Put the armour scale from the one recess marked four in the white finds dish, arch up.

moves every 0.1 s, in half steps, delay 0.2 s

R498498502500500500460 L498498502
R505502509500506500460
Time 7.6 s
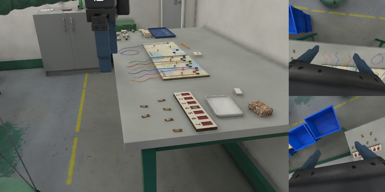C526 R484537366500600500498500600110e399499273 L455550502500600500498500600110e402512615

R518508522500516500460
R534518539500526500460 L498498500
R549526557500534500470
R558532566500538500500
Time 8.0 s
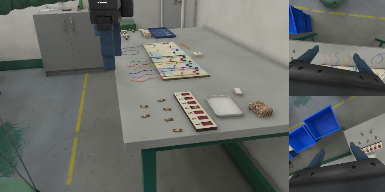C526 R487539368500600500506500600071e401499274 L455550502500600500498500600110e402512615

R558534566500540498500
R556536564500540498500e568504563
R558536566500540498500e570502569
R558536566500540498500
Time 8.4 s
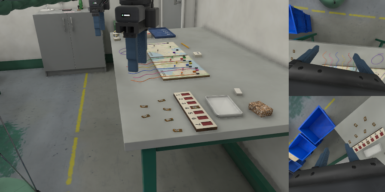C526 R499546381500600500533500595051e414500284 L456550502500600500498500600110e402512615

R558540564500540498500
R557542560500540498500
R556546562500540498500
R553546559500540498500
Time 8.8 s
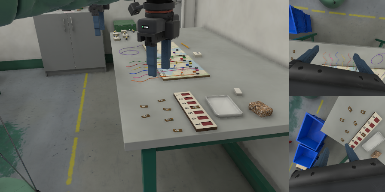C526 R510554393500600500555500583051e427500297 L455550502500600500498500600110e402512615

R553550559500540498500
R553552555500540498500
R551556555500540498500
R545560550502538498500e543534572
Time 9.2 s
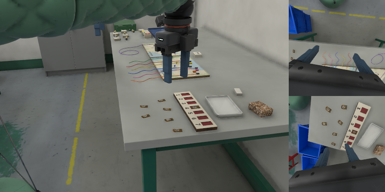C526 R522564405500600500577500564051e437504310 L455550503500600500498500600110e402512615

R544566548502540498500e541534574
R537566538500536498500
R527560529500532498500
R516542518500526498500
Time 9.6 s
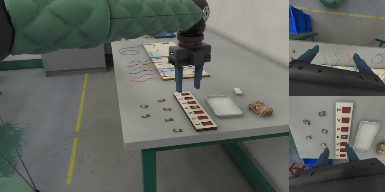C526 R532577417500600500592500540051e445509324 L455550503500600500498500600110e402512615

R509528509500524498500
R504514504500518498500
hold
hold
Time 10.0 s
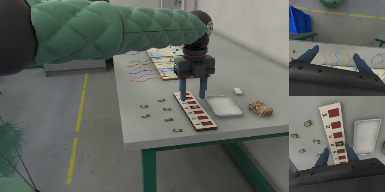C526 R537588422501600500598499519051e449514330 L455550503500600500498500600110e402512615

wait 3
R496496496 L498496498
R496494496
R496494496
hold
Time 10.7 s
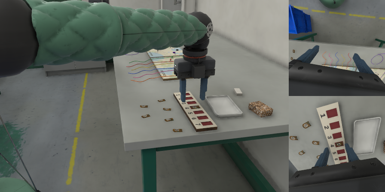C526 R537588422501600500599499517051e449515331 L455550503500600500498500600110e402512615

hold
hold
R498508500
R498518500
R498526500
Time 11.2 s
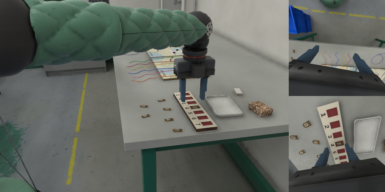C526 R537588421501600500599499517051e449514330 L455550503500600500498500600110e402512615

R500524500
R500520498
R498514498
R498508498
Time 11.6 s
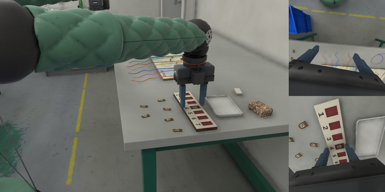C526 R537594422501600500599499517051e449517331 L455550503500600500498500600110e402512615

R496506498500500500495
R494506497
R492506497500500500494
R490506497
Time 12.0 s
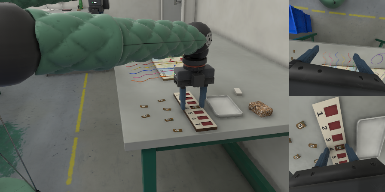C526 R537595421501600500599499517050e449518331 L455550503500600500498500600110e402512615

R488506497500500500494
R488506497
R488506497500500500494
R488506497
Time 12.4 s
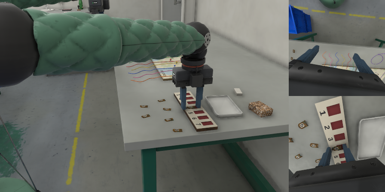C526 R535595421501600500599500517037e449518330 L455550503500600500498500600110e402512615

R488506497500500500494
hold
R494506497500500500494
hold
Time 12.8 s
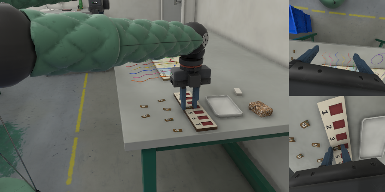C526 R534595421500600500599500517026e448518329 L455550503500600500498500600110e402512615

R496504498
R498496498
R500486498
R510470501
R522458504
R544460506
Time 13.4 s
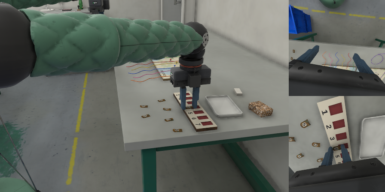C526 R534595421500600500599500517026e448518329 L455550503500600500498500600110e402512615

R566468508
R577484509
R579498512
R570512509
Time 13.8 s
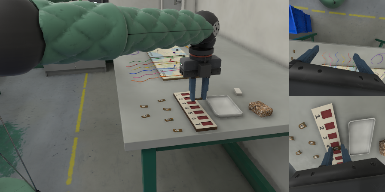C526 R543587422500600500599500517026e451515336 L455550503500600500498500600110e402512615

R560518508
R540520504
R524516502
R510510499
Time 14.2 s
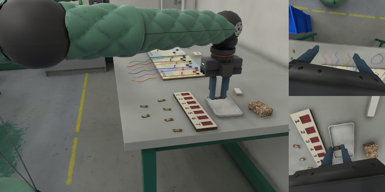C526 R558589424500600500599500517026e455518350 L455550503500600500498500600110e402512615

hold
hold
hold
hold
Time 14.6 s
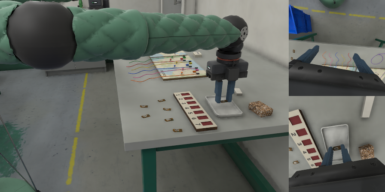C526 R562592425500600500599500517026e456520354 L455550503500600500498500600110e402512615

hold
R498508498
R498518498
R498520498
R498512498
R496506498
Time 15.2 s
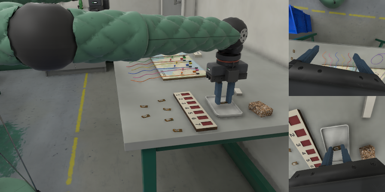C526 R562594425500600500599500517026e457521354 L455550503500600500498500600110e402512615

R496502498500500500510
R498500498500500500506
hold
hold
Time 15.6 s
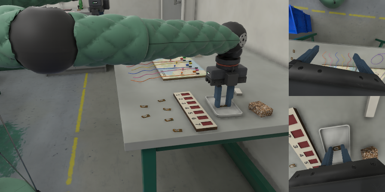C526 R562596425500600500599500517026e456522354 L455550503500600500498500600110e402512615

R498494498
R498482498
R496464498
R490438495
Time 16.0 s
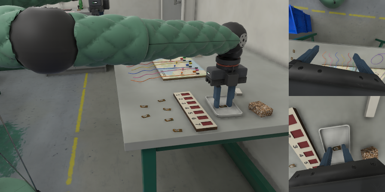C526 R562596425500600500599500517032e457522355 L455550503500600500498500600110e402512615

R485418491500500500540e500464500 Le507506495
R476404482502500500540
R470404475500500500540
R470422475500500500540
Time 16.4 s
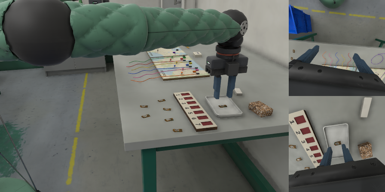C526 R560586424500600500599500517032e456516352 L455550503500600500498500600110e402512615

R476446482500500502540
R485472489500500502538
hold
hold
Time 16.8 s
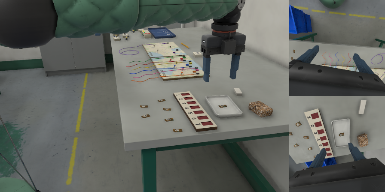C526 R556571420501600500599499517072e453508343 L455550503500600500498500600110e402512615

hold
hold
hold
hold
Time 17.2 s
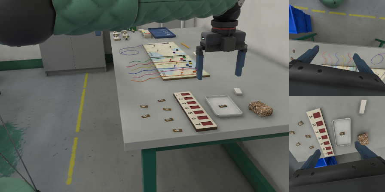C526 R555569420500600499599500517110e453507343 L455550503500600500498500600110e402512615

hold
hold
hold
hold
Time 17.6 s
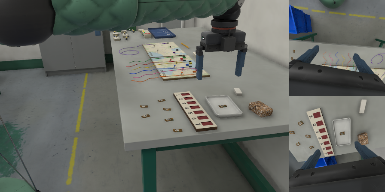C526 R555569420500600499599500517110e453507343 L455550503500600500498500600110e402512615

hold
hold
hold
hold
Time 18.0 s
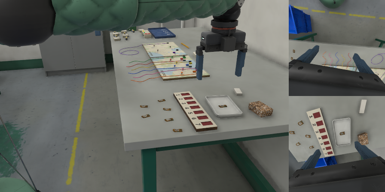C526 R555569420500600499599500517110e453507343 L455550503500600500498500600110e402512615

done
